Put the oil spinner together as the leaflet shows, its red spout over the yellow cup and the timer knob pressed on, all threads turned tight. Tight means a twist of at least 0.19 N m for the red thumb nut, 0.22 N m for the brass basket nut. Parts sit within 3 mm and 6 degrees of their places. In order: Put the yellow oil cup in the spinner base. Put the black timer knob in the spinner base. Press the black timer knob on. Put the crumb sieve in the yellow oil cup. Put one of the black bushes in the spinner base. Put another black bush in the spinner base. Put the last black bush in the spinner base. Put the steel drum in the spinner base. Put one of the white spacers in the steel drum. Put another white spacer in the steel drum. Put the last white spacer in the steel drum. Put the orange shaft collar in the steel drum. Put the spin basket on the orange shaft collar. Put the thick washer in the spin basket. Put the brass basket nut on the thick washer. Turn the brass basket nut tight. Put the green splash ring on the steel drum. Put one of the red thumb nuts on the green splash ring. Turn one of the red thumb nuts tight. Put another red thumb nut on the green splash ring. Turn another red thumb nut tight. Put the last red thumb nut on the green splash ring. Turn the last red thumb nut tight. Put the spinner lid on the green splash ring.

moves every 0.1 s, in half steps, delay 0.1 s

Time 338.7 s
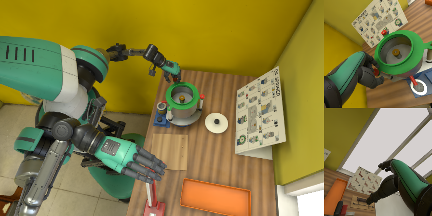C560 R479640288547586481580449467096t515488623i521606624m504606625r487607622l472604602e392651244 L501725421499600500401499511016t515475624i515431625m506457574r490460566l479461559e422719475

L513500545i499498500
L518500550
L500500541t495495499
L463502525t496493499i500499500
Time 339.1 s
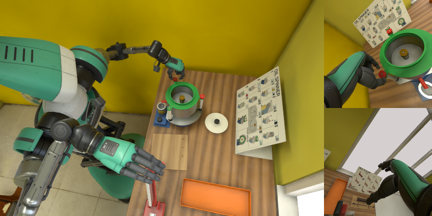C560 R478640288547586481579449467096t515488623i521606624m504606625r487607622l472604602e392651244 L505725428499600499401499512020t518480625i515433625m506457574r490460566l479461559e421718476

L449502497t499497500
L468500471t501500500
L485498455t501501500
L484498450
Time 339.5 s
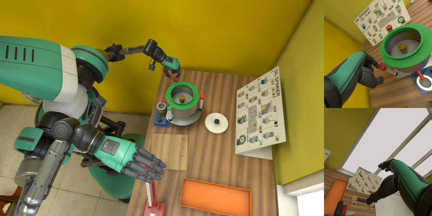C560 R478640289547586481580449467096t515488623i521606624m504606625r487607622l472604602e392651244 L499726429500600499401500511016t514474624i514430625m506457574r490460566l479461559e416721476

L501500457i502509499
L536500472i502513499
L549498500i501509499e535478501
L529498530i500501500
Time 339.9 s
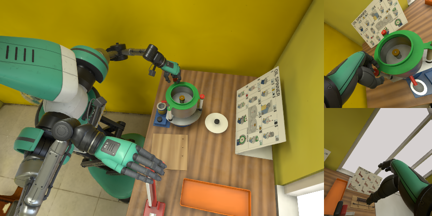C560 R479640288547586481580449467096t515488623i521606624m504606625r487607622l472604602e392651244 L501726421499600500401499511015t515475624i515432625m506457574r490460566l479461559e422718475

L513500545i499498500
L516500550
L500500541t495495499
L463502525t496493499
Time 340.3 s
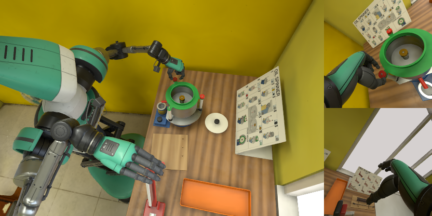C560 R478640288547586481579449467096t515488623i521606624m504606625r487607622l472604602e392651244 L505725428499600499401499511020t518480625i515432625m506457574r490460566l479461559e421717477

L449502499t499497500
L468500471
L485498455t501501500
L484500450
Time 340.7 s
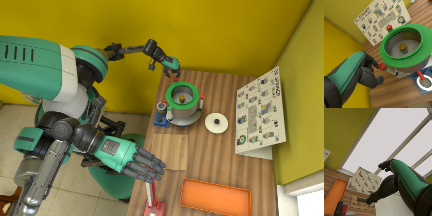C560 R479640289547586481580449467096t515488623i521606624m504606625r487607622l472604602e392651244 L499726429500600499401500511015t514474624i514431625m506457574r490460566l479461559e415719477

L501500457i502508499
L537500470i502513499
L548498500i501510499
L529500530i500502500
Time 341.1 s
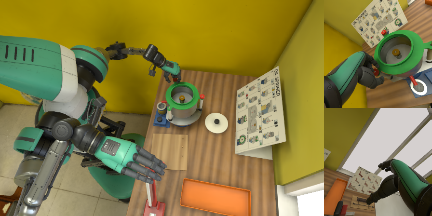C560 R479640288547586481580449467096t515488623i521606624m504606625r487607622l472604602e392651244 L501726421499600500401499511016t515475624i515431625m506457574r490460566l479461559e422717476

L515500547i500498500
L516500550
L500500541t495495499
L461502525t496493499
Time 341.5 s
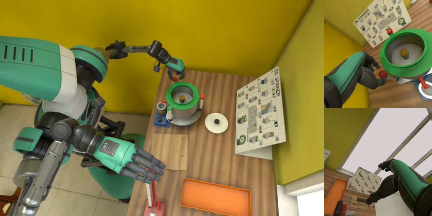C560 R478640288547586481579449467096t515488623i521606624m504606625r487607622l472604602e392651244 L505725428499600499401499511020t518480625i516432625m506457574r490460566l479461559e421716477

L449502497t499497500
L468500471t500500501
L487498455
L484500450t501501500
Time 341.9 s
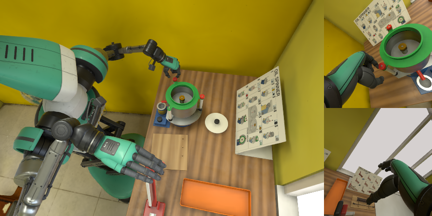C560 R478640289547586481580449467096t515488623i521606624m504606625r487607622l472604602e392651244 L499726429500600499401500511016t514474624i515430625m506457574r490460566l479461559e415719477

L491500456i502508500
L512498470i502512499
L524498488i501511499e528482503
Li500503499
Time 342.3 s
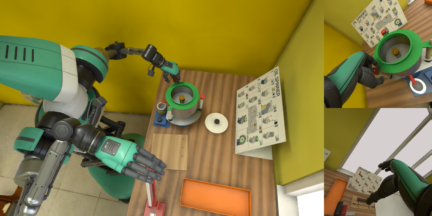C560 R479640288547586481580449467096t515488623i521606624m504606625r487607622l472604602e392651244 L499726421499600500401499511016t515475624i515431626m506457574r490460566l479461559e420717477

Li499499500
hold
hold
Li500499500
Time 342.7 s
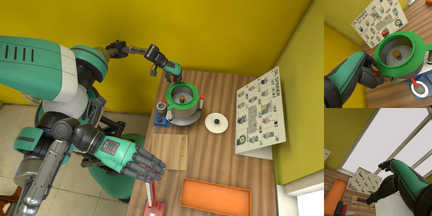C560 R479640289547586481580449467096t515488623i521606624m504606625r487607622l472604602e392651244 L501726421499600499401499511015t515475624i515433625m506457574r490460566l479461559e422715478

hold
L500500498
hold
hold
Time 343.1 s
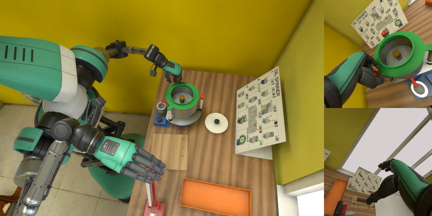C560 R479640289547586481580449467096t515488623i521606624m504606625r487607622l472604602e392651244 L501726421499600499401500511015t515475624i515432625m506457574r490460566l479461559e422715477

hold
L515498498
L529498499
L525500517
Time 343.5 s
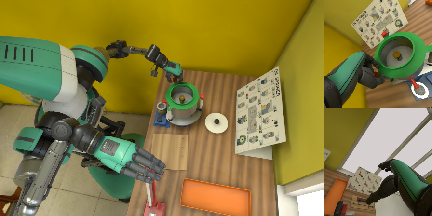C560 R478640289547586481580449467096t515488623i521606624m504606625r487607622l472604602e392651244 L503726421499600499401499511015t515475624i515432625m506457574r490460566l479461559e422715477

L509500537499500498500
L508500548
L512500549t494499500
L486502538t491494499
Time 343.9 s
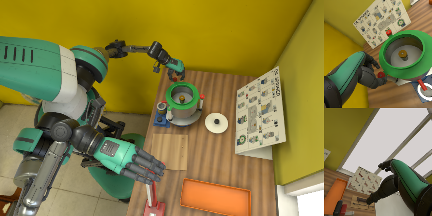C560 R478640288547586481579449467096t515488623i521606624m504606625r487607622l472604602e392651244 L505725427500600499401500511022t522482625i515432625m506457574r490460566l479461559e421715478

L455502522t491490498
L455502489t498496499
L478498463t501500500
L486498451
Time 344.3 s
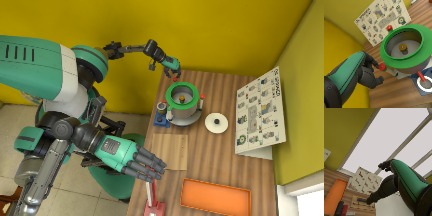C560 R479640289547586481580449467096t515488623i521606624m504606625r487607622l472604602e392651244 L499726429501600499401501511015t513474624i515430626m506457574r490460566l479461559e414718478

L482500450
L499500463i502509499
L521498483i501509499
L527498515i500503500
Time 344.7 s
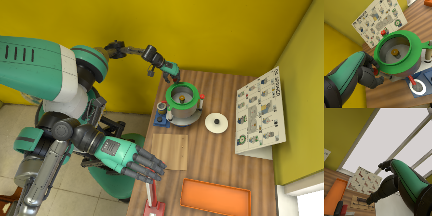C560 R479640288547586481580449467096t515488623i521606624m504606625r487607622l472604602e392651244 L499726421501600499401501511015t514475624i515431625m506457574r490460566l479461559e419716478

L518500536i499500500
L507502531
L501500513i500499500
hold
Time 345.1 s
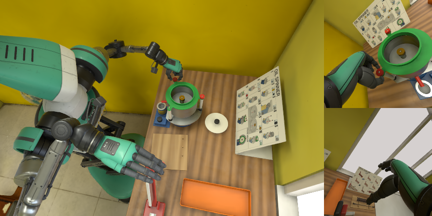C560 R479640289547586481580449467096t515488623i521606624m504606625r487607622l472604602e392651244 L502726426500600499401500511015t514475624i515432625m506457574r490460566l479461559e419716478

hold
hold
L500498502500500502500
L500498502500496502500
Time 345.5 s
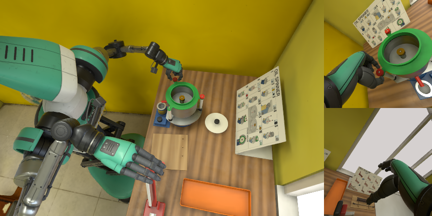C560 R479640288547586481580449467096t515488623i521606624m504606625r487607622l472604602e392651244 L502726426500600499401501511015t514475624i515432625m506457574r490460566l479461559e419716478

L500498500500482500500
L498500500500470500500
L498500500502474500500
hold
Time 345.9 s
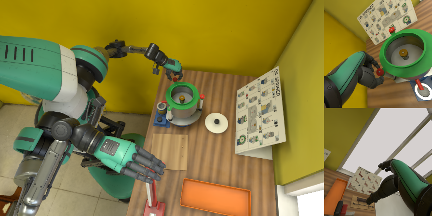C560 R479640289547586481580449467096t515488623i521606624m504606625r487607622l472604602e392651244 L502726426500600498400500498015t514475624i515432625m506457574r490460566l479461559e420715478

L500498500500498500500
L500500500
hold
Lt501496500i500505500
